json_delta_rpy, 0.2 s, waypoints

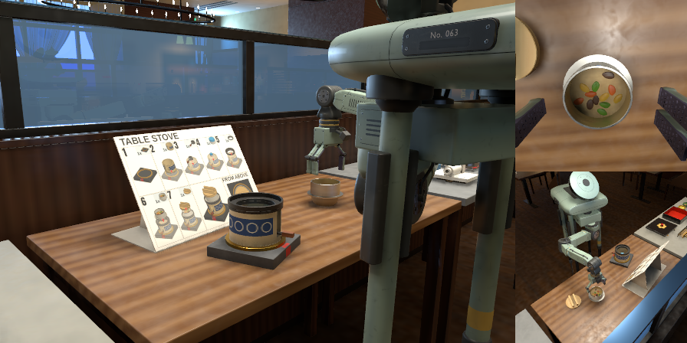R 727 -244 112, -2 1 -100, -12 99 1, 120. Base. Camera -339 613 396, 85 -48 -21, -49 -87 0

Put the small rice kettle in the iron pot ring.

{"arm": {"position": {"x": 11.3, "y": -4.6, "z": -13.0}, "rotation": {"roll": -0.6, "pitch": -1.0, "yaw": -0.9}}, "base": {"forward": -0.1, "left": 0.1, "turn_left": 0.0}}
